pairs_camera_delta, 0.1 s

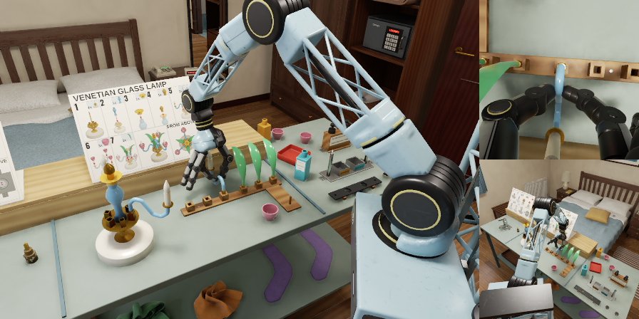R -78 54 1237, 23 92 31, -87 34 -37, 6, tips 0 -16 175, 30 119 162, 0 13 177, -30 120 161. Base. Camera 1651, 1 -84 -54

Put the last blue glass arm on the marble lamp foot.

position x=+2 y=-19 z=-14 rotation rx=+0.1 ry=+0.0 rz=+0.0 grip=-6 thumb thumb_x=+0 thumb_y=+18 thumb_z=-8 index index_x=+0 index_y=-8 index_z=+6 middle middle_x=+0 middle_y=-28 middle_z=-14 ring ring_x=+0 ring_y=-8 ring_z=+6 | base forward=+0 left=+0 turn_left=+0.0
